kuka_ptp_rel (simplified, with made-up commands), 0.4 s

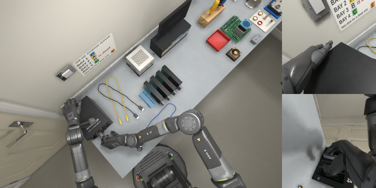R joints 93 9 -124 91 12 -19 34, 505 119 56, 69 13 -71, -19 98 0, 41, tips 15 19 124, 24 75 125, 7 75 126, -10 40 66, -22 39 59. L joints 57 18 -38 58 29 -47 24, 731 176 108, 30 -15 -94, -95 2 -31, 0, tips 65 -96 80, 23 -80 105, 5 -84 111, -13 -78 106, -32 -69 91. Torso joints 341. Base. Camera 420 -53 1069, 19 -12 -97, -54 -84 0

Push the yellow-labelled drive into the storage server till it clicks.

R: PTP_REL {A1 0.03, A2 -0.42, A3 -0.27, A4 -1.74, A5 0.44, A6 1.44, A7 -0.17}
R: GRIP(40.7)
R: SET_middle({middle_x -0.3, middle_y -1.0, middle_z -0.2})
L: PTP_REL {A1 -1.17, A2 0.74, A3 0.14, A4 2.75, A5 -0.75, A6 -1.15, A7 1.18}
